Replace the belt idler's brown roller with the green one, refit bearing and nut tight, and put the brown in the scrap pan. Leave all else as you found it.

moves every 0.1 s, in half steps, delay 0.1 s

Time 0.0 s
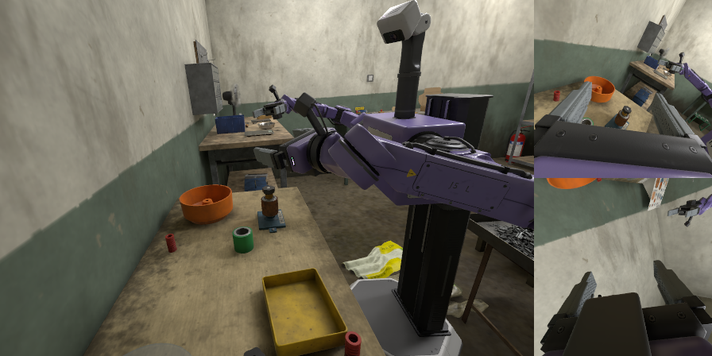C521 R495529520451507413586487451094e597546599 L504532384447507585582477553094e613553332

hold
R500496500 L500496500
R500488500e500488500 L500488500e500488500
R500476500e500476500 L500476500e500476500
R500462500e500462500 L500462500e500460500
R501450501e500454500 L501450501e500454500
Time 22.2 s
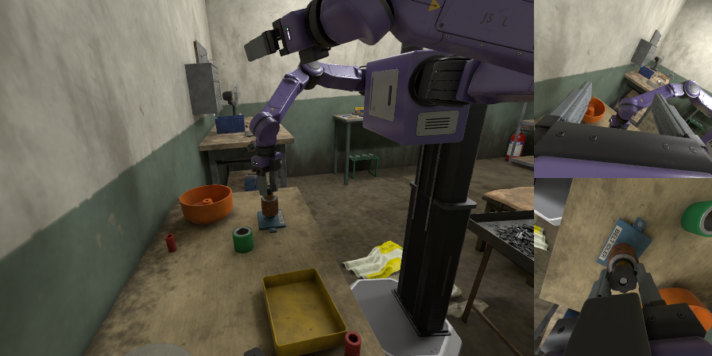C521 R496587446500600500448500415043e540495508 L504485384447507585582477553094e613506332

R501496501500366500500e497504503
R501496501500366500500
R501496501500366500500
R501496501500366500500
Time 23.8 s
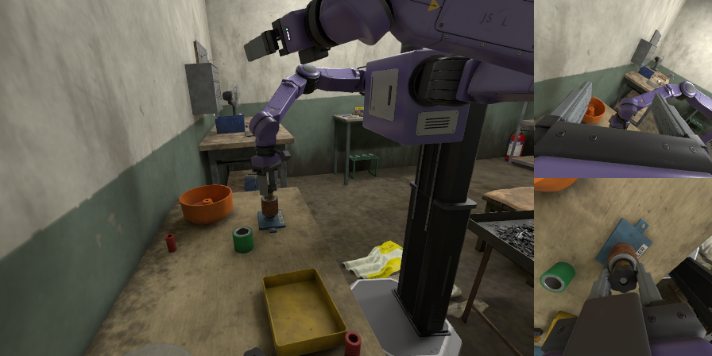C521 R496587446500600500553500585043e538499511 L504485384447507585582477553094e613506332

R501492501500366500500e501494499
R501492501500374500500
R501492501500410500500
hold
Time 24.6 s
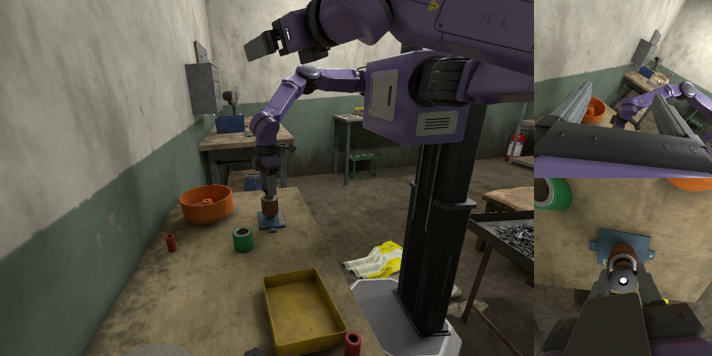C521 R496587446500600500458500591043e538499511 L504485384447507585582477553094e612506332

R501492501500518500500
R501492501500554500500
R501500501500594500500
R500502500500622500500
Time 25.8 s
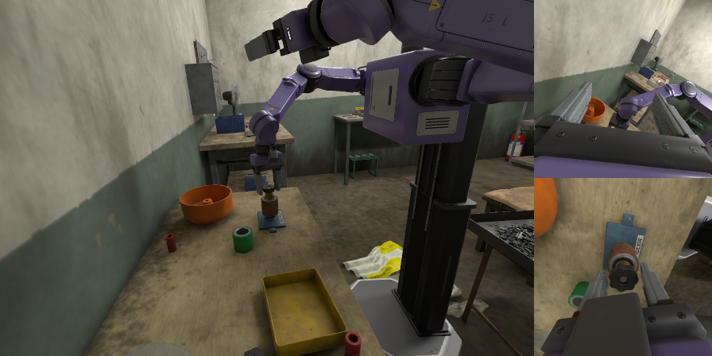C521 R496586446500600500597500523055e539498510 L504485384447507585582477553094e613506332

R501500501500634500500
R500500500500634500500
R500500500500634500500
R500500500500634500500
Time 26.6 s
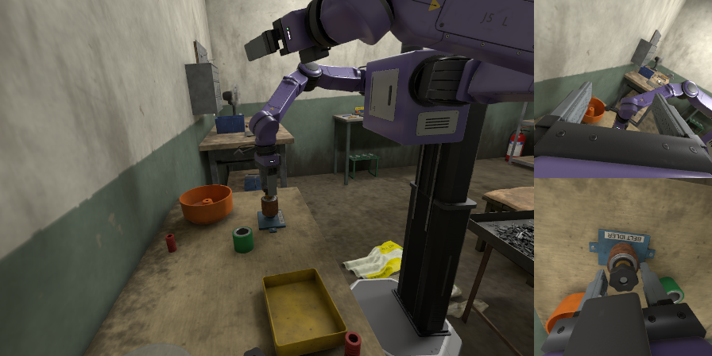C521 R496587446500600499519499402055e539495509 L504485384447507585582477553094e612506332

R500500500500634500500
R501502501501634499500
R500502500501634499500
R500500500500634500500
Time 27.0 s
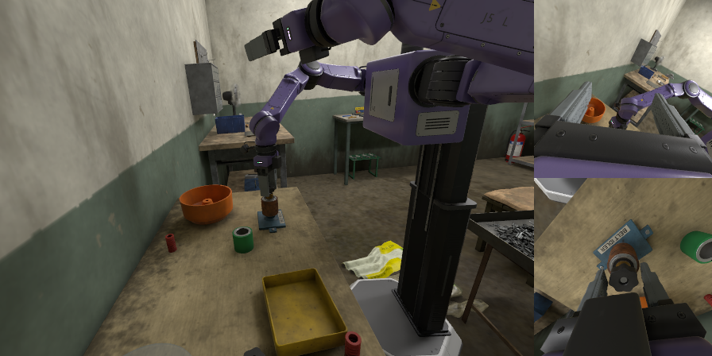C521 R496587446500600499451500413055e540495508 L504485384447507585582477553094e612507332

R500500500500634500500e506488489
R501500501500634500500
R501500501500634500500
R500500500500634500500
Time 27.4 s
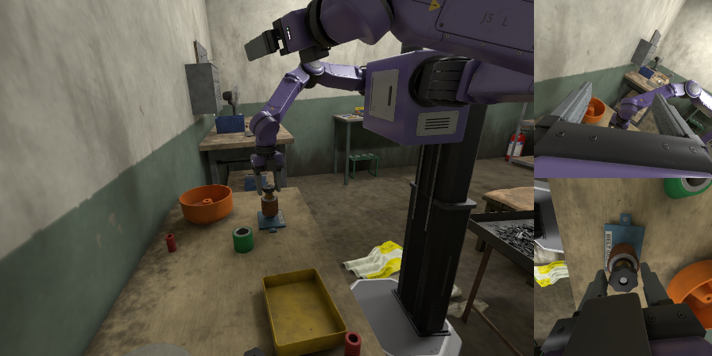C521 R496587446500600500403500475055e541493506 L504485384447507585582477553094e612506332

R500500500500626500500
R499500501501588499500
R499500501500546500500
R500500500
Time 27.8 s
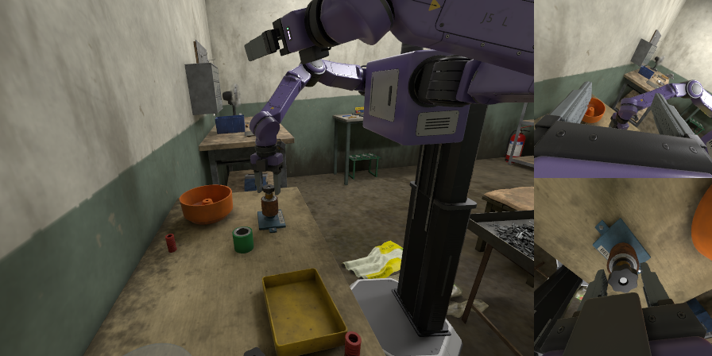C521 R496587446500600500412500547055e541492505 L504485384447507585582477553094e612506332

R501500501500502500500
hold
hold
R500500500500494500460
R500500500500482500460
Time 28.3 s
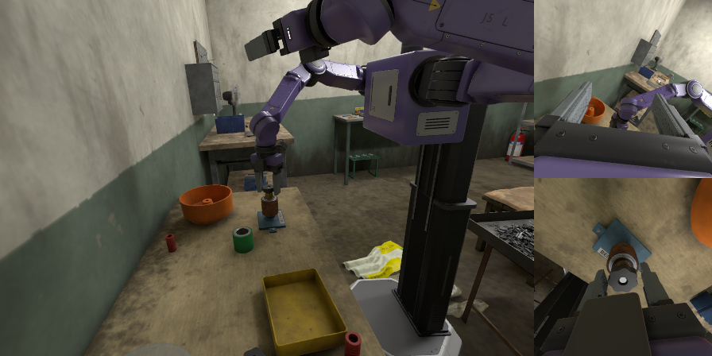C521 R496587446500600500415500552054e541492505 L504485384447507585582477553094e612506332

R500500500500444500460
R500498500500406500490
R500498500500378500490e496506507
R500498500500368500490
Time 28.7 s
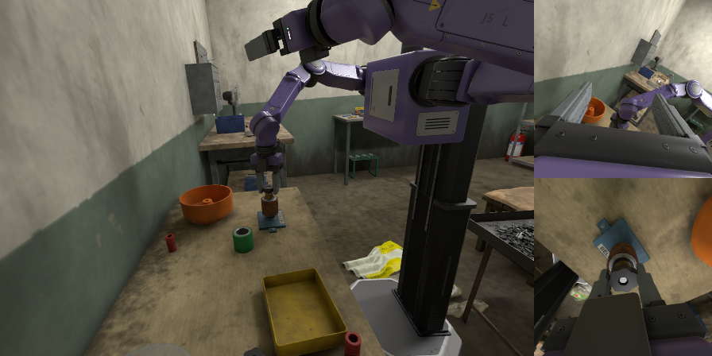C521 R496587446500600500402500518042e541493506 L504485384447507585582477553094e612506332

R500498500500366500500
R500498500500366500500
R500498500500366500500
R501498499500366500500e499504507
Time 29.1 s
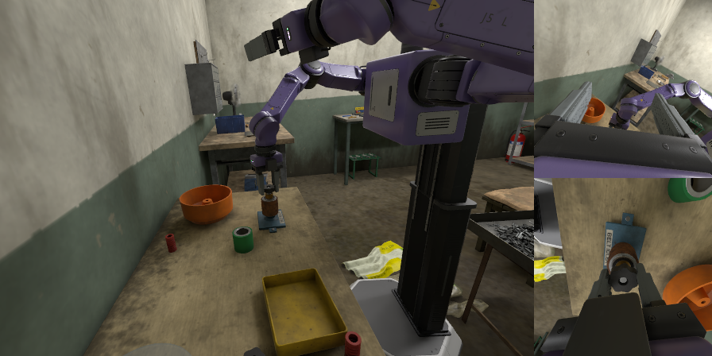C521 R496587446500600500419500442042e540495508 L504485384447507585582477553094e612506332

R503496500500366500500
R503496500500366500500
R503496500500366500500
R503496500500366500500
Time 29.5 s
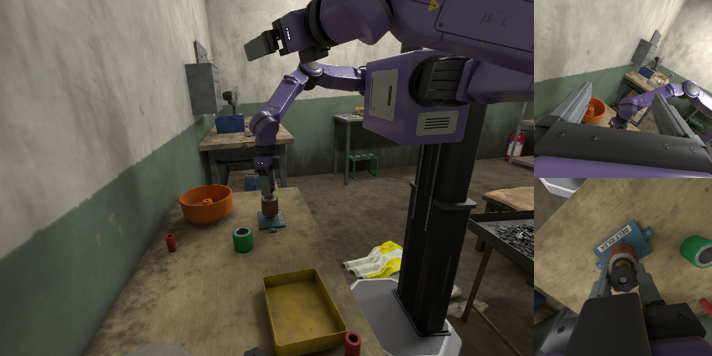C521 R496587446500600500476500403042e539495508 L504485384447507585582477553094e613506332

R501496501500366500500
R501496501499366499500e499504504
R503496503500366500500
R503494503500366500500
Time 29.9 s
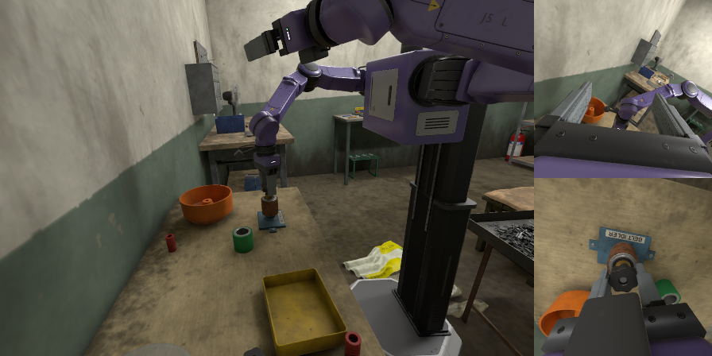C521 R496587446500600500553500415042e539497509 L504485384447507585582477553094e613506332

R503494503500366500500
R503494503500366500500
R501494504500366500500
R500494503500366500500
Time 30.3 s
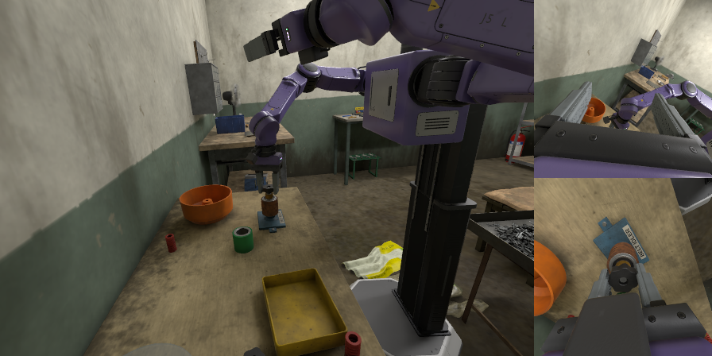C521 R496587446500600500598500480042e539497510 L503485384447507585582477553094e613506332

R500494503500366500500e500498500
R500494503500366500500
R500492503500366500500
R500492503500366500500
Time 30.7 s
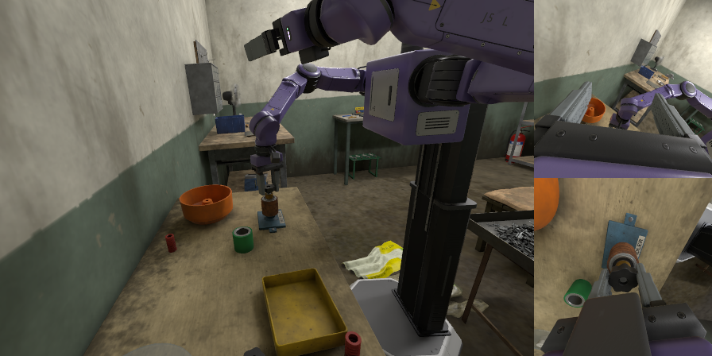C521 R496587446500600500576500565042e538498511 L504485384447507585582477553094e613506332

R500492503500366500500
R500492503500366500500
R499492501500366500500
R499492501500372500500
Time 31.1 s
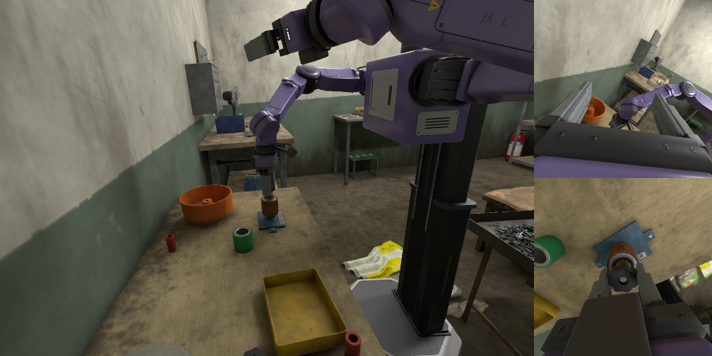C521 R497587446500600500506500600042e538499512 L504485384447507585582477553094e613506332

R499492501500410500500
R499492501500454500500
hold
hold
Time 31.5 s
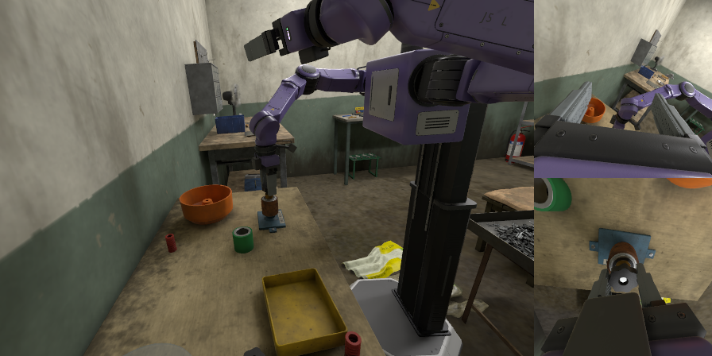C521 R497587446500600500458500591042e538499512 L504485384447507585582477553094e613506332

hold
R499492501500506500512
R499492501500518500500
R501496501500556500500e501492496
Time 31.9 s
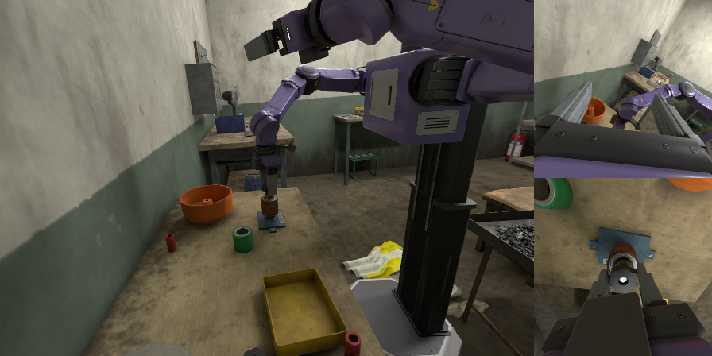C521 R496586446500600500459500591054e538499512 L504485384447507585582477553094e613506332

R501502501500594500500
R500502500500622500500
R501502499500632500500
R501500499500634500500
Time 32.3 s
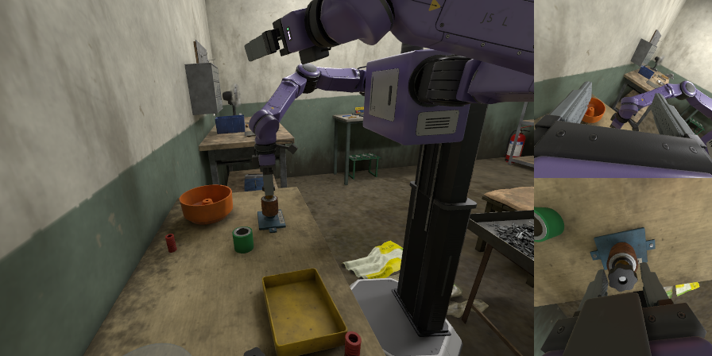C521 R496586446500600500502500600054e538498512 L504485384447507585582477553094e613506332

R501500501500634500500
R501500501500634500500e501494496
R500500500500634500500
R500500500500634500500
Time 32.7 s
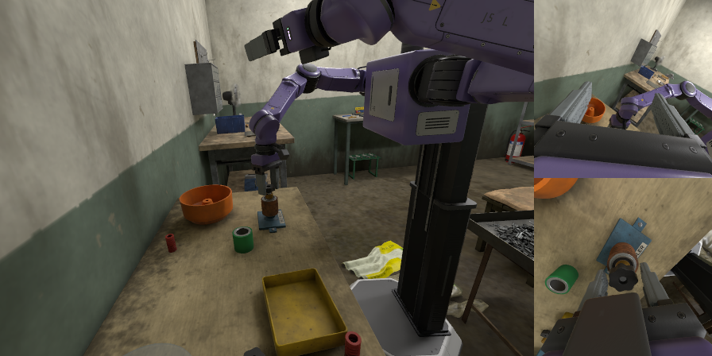C521 R496586446500600500580500560054e539498511 L504485384447507585582477553094e613506332

R500500500500634500500
R500500500500634500500e501496496
R500500500500634500500
R500500500500634500500
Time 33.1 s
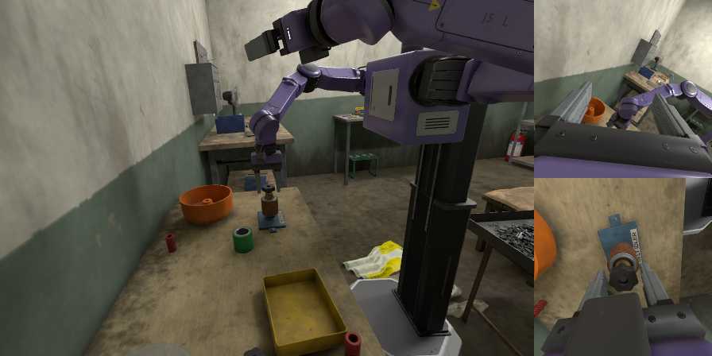C521 R496586446500600500600500493054e539497510 L504485384447507585582477553094e613506332

R500500500500634500500e503492494
R499502501500634500500
R499500501500634500500
R501500501500634500500
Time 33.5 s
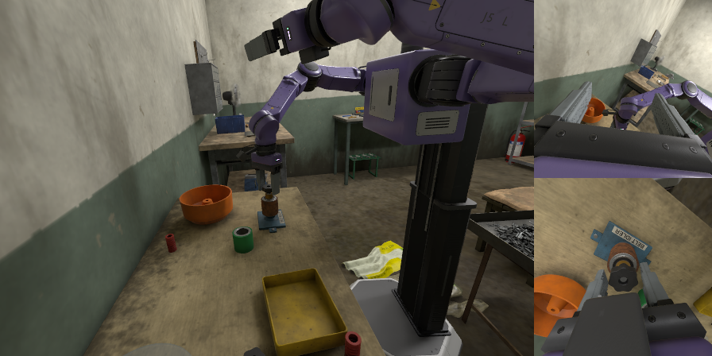C521 R496586446500600500564500423054e539496509 L504485384447507585582477553094e613506332

R501500501500634500500
R501502501500634500500e504490493
R500502500500634500500
R500500500500634500500
